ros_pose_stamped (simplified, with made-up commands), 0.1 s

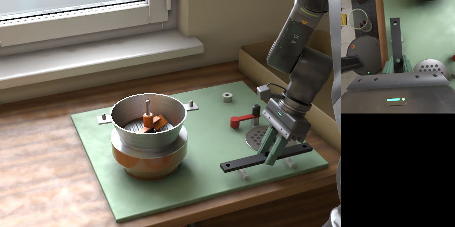R 387 -214 831, 18 37 -91, 90 -44 0, 25. Camera -139 662 1571, 58 -62 -53, -73 -68 -1
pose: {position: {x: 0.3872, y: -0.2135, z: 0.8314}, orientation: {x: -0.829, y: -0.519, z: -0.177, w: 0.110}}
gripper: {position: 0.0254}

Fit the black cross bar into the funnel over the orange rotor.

pose: {position: {x: 0.3919, y: -0.2093, z: 0.8736}, orientation: {x: -0.829, y: -0.518, z: -0.178, w: 0.110}}
gripper: {position: 0.0000}
